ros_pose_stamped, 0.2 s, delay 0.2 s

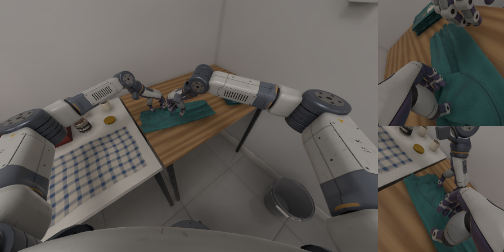R 565 93 122, 3 3 -100, 55 84 4, 33, tips 15 23 124, 21 71 126, 4 71 125, -13 72 122, -28 73 109. L 664 217 51, 2 -3 -100, -52 85 -4, 33, tips 15 -23 124, 21 -71 126, 4 -71 126, -12 -72 122, -28 -73 110. Base. Head 4 48. Camera 129 5 516, 67 5 -74, 7 -100 0
right_pose: {position: {x: 0.5650, y: 0.0934, z: 0.1222}, orientation: {x: 0.286, y: 0.958, z: 0.019, w: 0.008}}
right_gripper: {position: 0.0331}
right_thumb: {thumb_x: 0.0147, thumb_y: 0.0229, thumb_z: 0.1240}
right_index: {index_x: 0.0212, index_y: 0.0710, index_z: 0.1255}
right_middle: {middle_x: 0.0037, middle_y: 0.0710, middle_z: 0.1254}
right_ring: {ring_x: -0.0127, ring_y: 0.0718, ring_z: 0.1217}
right_little: {little_x: -0.0275, little_y: 0.0735, little_z: 0.1092}
left_pose: {position: {x: 0.6642, y: 0.2171, z: 0.0513}, orientation: {x: -0.271, y: 0.962, z: -0.018, w: 0.003}}
left_gripper: {position: 0.0334}
left_thumb: {thumb_x: 0.0151, thumb_y: -0.0226, thumb_z: 0.1245}
left_index: {index_x: 0.0212, index_y: -0.0708, index_z: 0.1256}
left_middle: {middle_x: 0.0043, middle_y: -0.0713, middle_z: 0.1256}
left_ring: {ring_x: -0.0124, ring_y: -0.0716, ring_z: 0.1216}
left_little: {little_x: -0.0280, little_y: -0.0732, little_z: 0.1097}
base: {forward: 0.0000, left: 0.0000, turn_left: 0.000}
head: {pan: 0.069, tilt: 0.839}

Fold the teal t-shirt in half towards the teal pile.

right_pose: {position: {x: 0.5395, y: 0.1594, z: 0.1084}, orientation: {x: 0.255, y: 0.967, z: 0.017, w: 0.004}}
right_thumb: {thumb_x: 0.0146, thumb_y: 0.0230, thumb_z: 0.1240}
right_index: {index_x: 0.0212, index_y: 0.0709, index_z: 0.1255}
right_ring: {ring_x: -0.0127, ring_y: 0.0717, ring_z: 0.1218}
right_little: {little_x: -0.0274, little_y: 0.0740, little_z: 0.1092}
left_pose: {position: {x: 0.6705, y: 0.2427, z: 0.0753}, orientation: {x: -0.282, y: 0.959, z: -0.018, w: 0.004}}
left_thumb: {thumb_x: 0.0149, thumb_y: -0.0227, thumb_z: 0.1245}
left_index: {index_x: 0.0213, index_y: -0.0707, index_z: 0.1256}
left_middle: {middle_x: 0.0043, middle_y: -0.0712, middle_z: 0.1257}
left_ring: {ring_x: -0.0124, ring_y: -0.0715, ring_z: 0.1216}
left_little: {little_x: -0.0279, little_y: -0.0736, little_z: 0.1097}
